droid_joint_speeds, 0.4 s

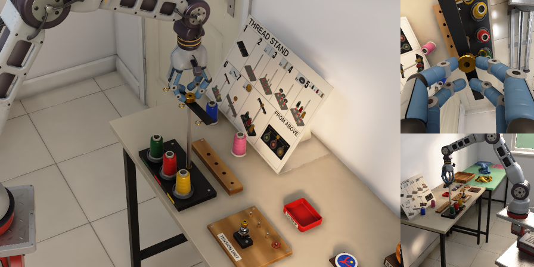R joints 71 27 89 0 64 -167, 465 -554 279, 0 0 -100, -10 99 0, 22, tips 18 -19 146, 18 19 146, -18 10 143, -18 -10 143. Torso joints 420. Camera -892 -281 1363, 73 -17 -66, -20 -98 3

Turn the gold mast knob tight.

[0.00, 0.02, -0.03, 0.00, 0.01, 0.42, 0.95, 0.000, 0.018, -0.009, 0.000, -0.019, -0.011, 0.000, -0.016, -0.006, 0.000, 0.015, -0.006, 0.000]
